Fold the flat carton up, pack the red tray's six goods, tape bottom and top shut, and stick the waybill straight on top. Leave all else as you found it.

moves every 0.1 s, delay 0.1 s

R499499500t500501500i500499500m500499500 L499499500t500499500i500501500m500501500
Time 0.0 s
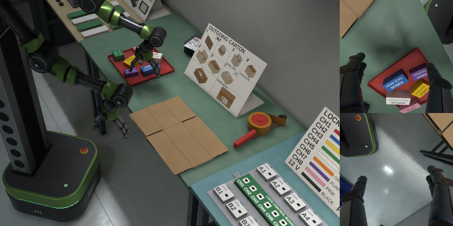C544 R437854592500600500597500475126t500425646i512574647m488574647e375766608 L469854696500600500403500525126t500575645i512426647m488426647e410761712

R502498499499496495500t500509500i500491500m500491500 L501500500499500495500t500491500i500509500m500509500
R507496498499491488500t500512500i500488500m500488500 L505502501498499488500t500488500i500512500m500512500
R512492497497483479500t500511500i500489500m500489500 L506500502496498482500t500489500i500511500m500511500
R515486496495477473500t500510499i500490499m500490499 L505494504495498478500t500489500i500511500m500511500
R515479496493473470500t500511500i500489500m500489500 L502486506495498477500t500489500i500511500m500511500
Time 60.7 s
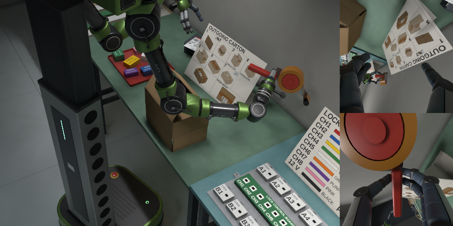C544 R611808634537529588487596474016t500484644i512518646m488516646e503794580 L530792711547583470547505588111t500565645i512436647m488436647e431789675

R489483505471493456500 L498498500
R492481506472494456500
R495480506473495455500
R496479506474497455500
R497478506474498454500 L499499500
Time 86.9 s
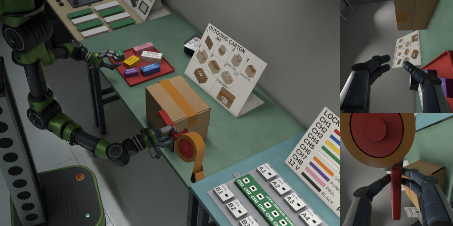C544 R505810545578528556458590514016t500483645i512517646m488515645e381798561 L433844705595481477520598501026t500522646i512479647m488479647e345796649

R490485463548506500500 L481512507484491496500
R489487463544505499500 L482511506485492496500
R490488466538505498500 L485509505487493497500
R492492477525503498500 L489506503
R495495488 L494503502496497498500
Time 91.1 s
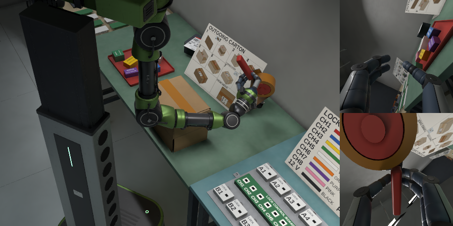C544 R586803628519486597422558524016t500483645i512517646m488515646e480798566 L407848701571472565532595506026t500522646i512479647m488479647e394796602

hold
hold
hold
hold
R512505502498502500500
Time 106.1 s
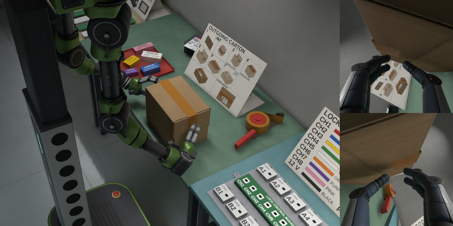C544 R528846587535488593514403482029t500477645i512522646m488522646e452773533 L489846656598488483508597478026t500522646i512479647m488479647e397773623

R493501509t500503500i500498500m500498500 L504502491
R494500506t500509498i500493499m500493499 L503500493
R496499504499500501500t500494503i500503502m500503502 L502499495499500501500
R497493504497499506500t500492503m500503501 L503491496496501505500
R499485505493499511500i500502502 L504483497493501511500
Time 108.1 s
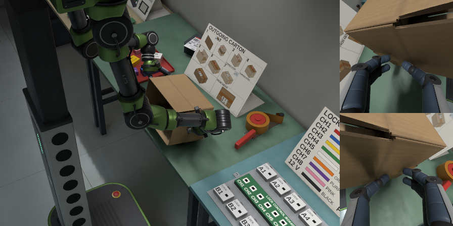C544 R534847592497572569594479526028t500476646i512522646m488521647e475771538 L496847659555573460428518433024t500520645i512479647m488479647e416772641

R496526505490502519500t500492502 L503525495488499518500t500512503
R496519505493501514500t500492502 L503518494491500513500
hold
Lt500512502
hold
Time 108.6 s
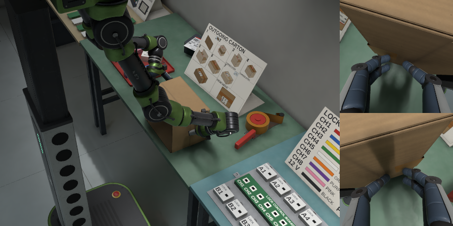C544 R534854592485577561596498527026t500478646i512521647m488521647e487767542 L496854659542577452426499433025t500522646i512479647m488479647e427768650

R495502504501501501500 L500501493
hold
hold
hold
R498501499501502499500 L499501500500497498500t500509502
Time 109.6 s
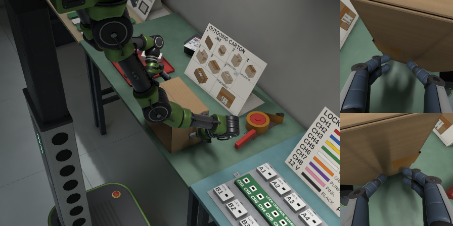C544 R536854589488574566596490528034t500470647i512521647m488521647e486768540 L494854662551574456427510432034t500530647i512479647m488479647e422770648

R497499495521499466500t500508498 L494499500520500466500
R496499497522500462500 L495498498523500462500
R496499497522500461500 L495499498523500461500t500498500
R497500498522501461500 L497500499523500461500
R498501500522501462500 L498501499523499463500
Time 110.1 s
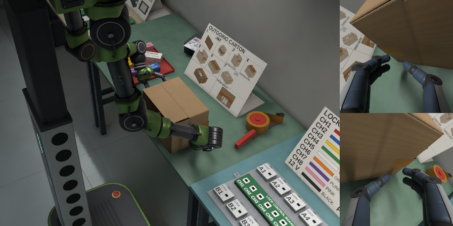C544 R536854588519548585576438518027t500477645i512521647m488521647e465773534 L493853662583548473446562443026t500522646i512479647m488479647e405773632

R498502501521501463500 L500502498522499464500
R498502501521501464500 L500502497521499464500
R497502501521501464500 L499502497521499464500
R497502501521501464500 L499503497521499465500
R497502501519501466500 L499503498520499467500
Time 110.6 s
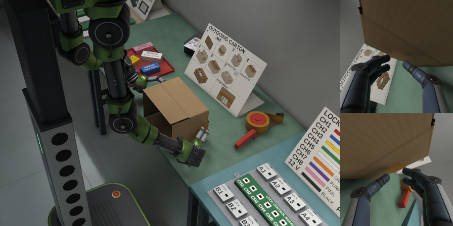C544 R535853589534506594535407493027t500477645i512521647m488521647e462773533 L494853661598506481488593466026t500522646i512479647m488479647e403773630

R499502500513501475500 L499503499515499477500
hold
L499500500504499495500
R498499499
hold
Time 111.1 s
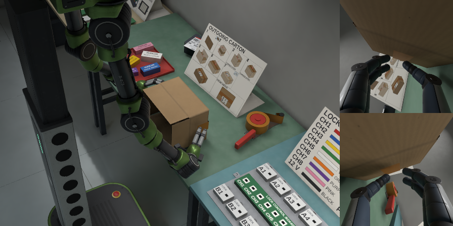C544 R536854589534488593514403482027t500477645i512521647m488521647e470772533 L494853661598488482508597479026t500522646i512479647m488479647e407773635

hold
hold
hold
hold
L500500500
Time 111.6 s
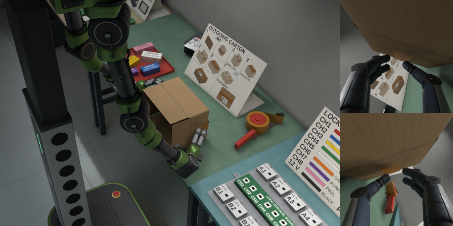C544 R535854589534488593514403482027t500477645i512521647m488521647e470772533 L494853661598487482509597479026t500522646i512479647m488479647e407773635

L500499499
hold
hold
hold
R493499501 L498500493
R488499502 L496500487
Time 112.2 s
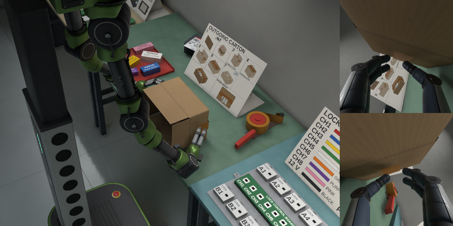C544 R535853589534488593514403482027t500477645i512521647m488521647e469772533 L494853661598487482509597479026t500522646i512479647m488479647e407773635

R485499505 L498500483
R487499507 L500499485
R492499506 L502499490
R495499504500500501500 L501498494499500501500
R496494504497499506500 L502493495496501505500t500504501
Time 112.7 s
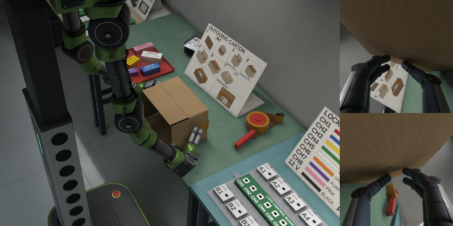C544 R532853591535488593514403482023t500481644i512521647m488521647e464773534 L494853657598488483509597479022t500518644i512479647m488479647e404773632

R497487504494499511500t500495502 L502487495493501511500t500505501
R498483504491499516500t500494502 L502483495490501516500t500506502
R498482504489499520500 L503482496488501519500t500507502i500501500
R499483505487499523500t500493503i500499500 L504483496486501522500t500508503
R500485505485499526500t500492503 L505485496484500526500t500509503
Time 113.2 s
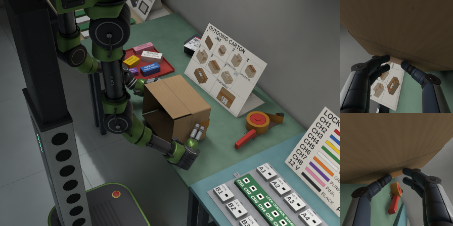C544 R532848591535504593531405492023t500482644i512522647m488521647e452773533 L495848657599504483491595469022t500518644i512479647m488479647e397773623

R501489505483499530500t500491503 L505488496482500529500t500510503
R501493505482499532500t500490503 L504492496481500532500t500510503
R499498505481499535500 L504497496479500534500t500511503
R498502504480499536500t500489503 L503502495478500535500t500511503
R497507504480499536500 L502508494478500535500t500511503
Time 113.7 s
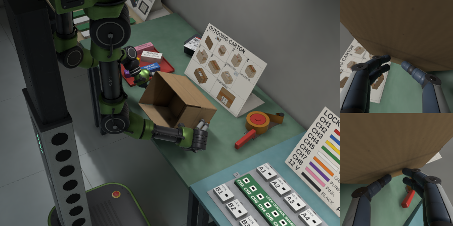C544 R534846591526540588568428513023t500481645i512521647m488521647e456773533 L496845657589541479455572448023t500520645i512479647m488479647e398773626

R497512504480499536500t500489503 L502512494478500534500t500511503
R497517504481499534500t500489503 L502516494479500532500
R497519503483499532500 L502519493480500530500
R497520503485499528500t500489503 L502520493482500527500t500510503
R496521503486500525500 L502521493483500524500
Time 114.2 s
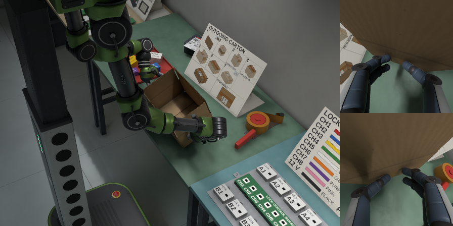C544 R534852590499569573592472528025t500478645i512521647m488521647e477771538 L495852656563569464431528433025t500522645i512479647m488479647e413772639

R495522504488500522500 L501521493485500521500t500510503
R494521503490500520500t500490503 L500520493487500517500
R496515499493500514500 L497514497491499512500
R499507494497501508500 L495507503495499506500
R503500487500501501500 L491501510499499500500
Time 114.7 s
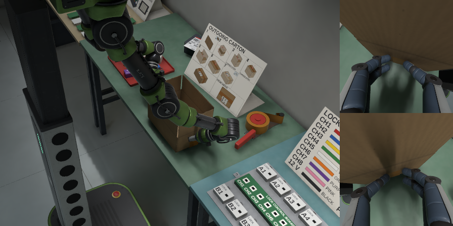C544 R534860589479576561595501531029t500475647i512521647m488521647e499762544 L494860656543576452427499432028t500525647i512479647m488479647e428768650

R506496481502501497500t500495501 L487496515502499496500t500504501
R506495483503501496500t500504498 L488495514t500496499
Rt500508497 Lt500492498
R501498496501500499500t500508498 Lt500492498
Rt500505499 Lt500495498
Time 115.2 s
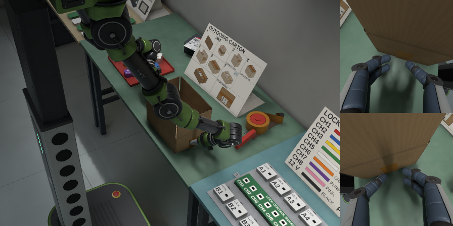C544 R535860584481575564595498530030t500474646i512521647m488521647e497763541 L491859660546576453428501431029t500526647i512479647m488479647e425769650

hold
hold
R499491497501502494500t500492500i500509500m500509500 L497490500503499496500t500508500i500492500m500492500
R498482495503503489500t500484500i500517500m500517500 L495481501505499493500t500516500i500483500m500483500
R496474494504504485500t500477500i500523500m500523500 L493474501507498491500t500523500i500476500m500476500
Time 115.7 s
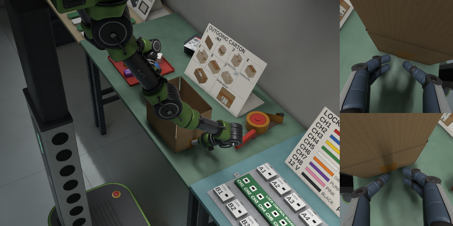C544 R537858584486575564595494529040t500471646i512528647m488528647e490766540 L491857661549575456428505431039t500529646i512473647m488473647e421770647

R496471494504504483500i500518500 L492472501508498490500t500526500i500473500m500473500
R497465493505505481500 L492466502509497488500t500527500i500472500m500472500
R498455490507505478500 L491456504512496485500t500527500i500477500m500474500
R498452490506501476500m500502500 L489453508513493486500t500525497i500476497m500476497
R499462492501493474500 L489463515512488491500t500527490i500472490m500473490
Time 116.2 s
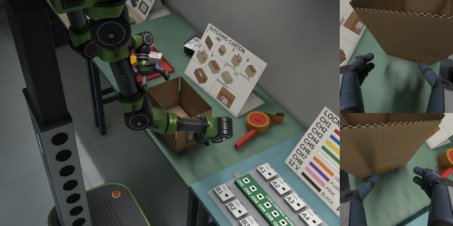C544 R536843580510571569591466522075t500454646i512545647m488545647e464773534 L488842663563571469434527430119t500570646i512434647m488432647e406773633

R499474495494484473500 L489474523509480498500t500528485i500469485m500471485
R500481496487476471500 L489481529504473504500t500526484i500472484m500472484
R500480496482471471500 L489480531497467507500
R499477495478467473500 L489477528490462509500t500508494
R498474493475466475500 L488474523484459510500m500498498
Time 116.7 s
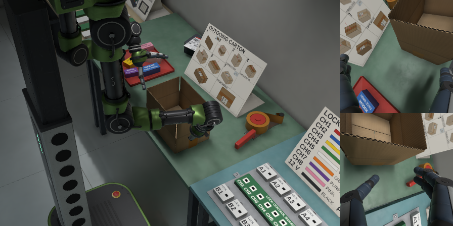C544 R536833578517577561559442556075t500453646i512545647m488545647e454773533 L484833674566575496464528411126t500602628i512399629m488397629e400773626

R497472492473465477500 L489473517481458511500
R497470492472466478500 L491473512480457510500
R498468493471466478500 L494474508480457509500
R499468493472467480500 L496475504480459507500
R499470494473471483500 L498477500480463506500
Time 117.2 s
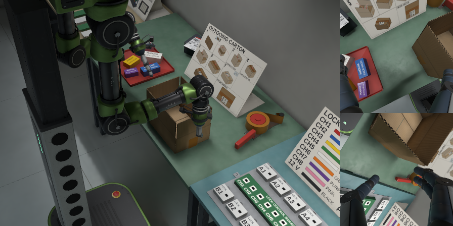C544 R536823575519590538511459591075t500453646i512545647m488545647e450773530 L481823680553584510515503401126t500603627i512398629m488398629e397773622

R499476495478478487500 L499483497483471504500
R499485497 L500490497489483502500
R499493498494494496500 L500495498
R499497499
hold
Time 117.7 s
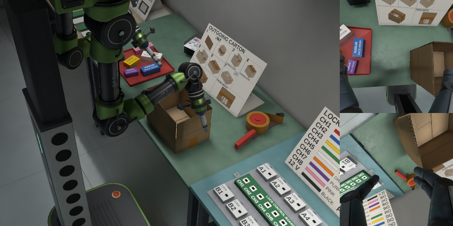C544 R536815573524595522484482597075t500453646i512545647m488545647e449773529 L480818680546588510544487411126t500603627i512398629m488397629e396772620

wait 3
L498499499
R498500499 L498499499
hold
hold
R499500499
hold
hold
B500501500
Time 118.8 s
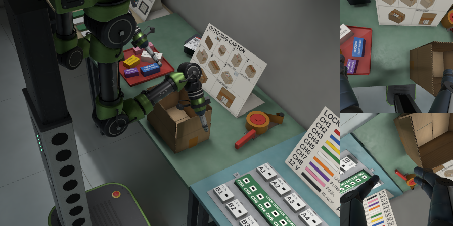C544 R535815573525594522483482597075t500453646i512545647m488545647e449773529 L480818680546588510544487411126t500603627i512398629m488397629e396772620

B502507503
B504515506
B506523510
B508530513
B510538517
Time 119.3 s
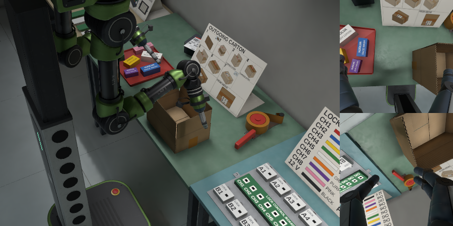C544 R534815582524594523481482596075t500453646i512545647m488545647e448773539 L476817688546588511546487412126t500603627i512398629m488397629e392772629

B512545520
B513551522
B514555524
L498500500 B515559526
B516563528
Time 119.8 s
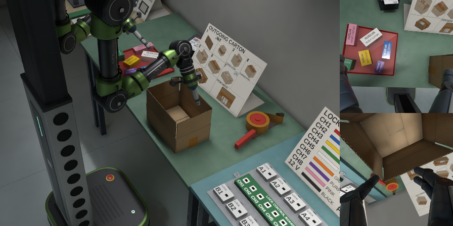C544 R526815619522594524473482595075t500453646i512545647m488545647e443773570 L460818720545588515553487416126t500603627i512398629m488397629e380772655

B517566529
B517567529
B517567529
B516567529
B516566529
